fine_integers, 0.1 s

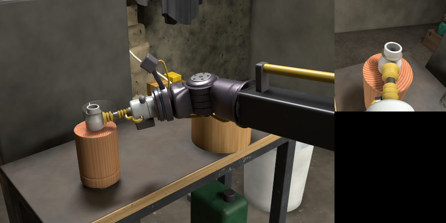R 995 238 140, 50 85 -17, 83 -41 37, 0. Camera 395 557 463, 71 -56 -42, -62 -78 -2
99492,23828,14029,-16157,-13978,-16989,0

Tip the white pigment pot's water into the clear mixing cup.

99761,24327,14019,-16148,-13995,-16987,0
